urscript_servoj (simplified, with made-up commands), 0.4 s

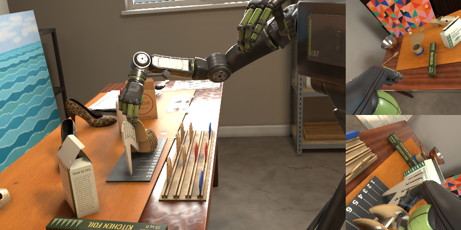R joints 49 35 -13 55 68 -80 -74, 613 -373 171, 20 -5 -98, 49 87 5, 9, tips 15 35 124, 23 58 125, 6 59 125, -10 42 56, -22 42 51. L joints 115 50 -76 114 85 -98 63, 443 183 484, 0 0 -100, -100 0 0, 96, tips 15 12 123, 21 -106 124, 4 -106 125, -13 -107 122, -28 -104 102. Torso joints 456. Base. Camera 967 943 625, -34 -89 -31, -92 38 -8
right: servoj([0.8627, 0.6088, -0.2203, 0.9636, 1.1801, -1.4018, -1.2854])
right: rq_move(230)
right: set_thumb([0.015, 0.035, 0.124])
right: set_index([0.023, 0.058, 0.125])
right: set_middle([0.006, 0.059, 0.125])
right: set_ring([-0.010, 0.042, 0.056])
right: set_little([-0.022, 0.042, 0.051])
left: servoj([1.9994, 0.8667, -1.3193, 1.9867, 1.4761, -1.7042, 1.0962])
left: rq_move(0)
left: set_thumb([0.015, 0.012, 0.123])
left: set_index([0.021, -0.106, 0.124])
left: set_middle([0.004, -0.106, 0.125])
left: set_ring([-0.013, -0.107, 0.122])
left: set_little([-0.028, -0.104, 0.102])
set_torso([0.456])
set_base([0.000, 0.000, 0.0000])

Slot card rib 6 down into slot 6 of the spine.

right: servoj([0.8976, 0.6411, -0.2382, 1.0290, 1.1558, -1.4688, -1.2122])
right: rq_move(225)
right: set_thumb([0.015, 0.034, 0.124])
right: set_index([0.023, 0.061, 0.126])
right: set_middle([0.006, 0.060, 0.125])
right: set_ring([-0.010, 0.041, 0.060])
right: set_little([-0.021, 0.039, 0.054])
left: servoj([1.9999, 0.8664, -1.3192, 1.9873, 1.4764, -1.7047, 1.0971])
set_base([0.000, 0.000, 0.0003])
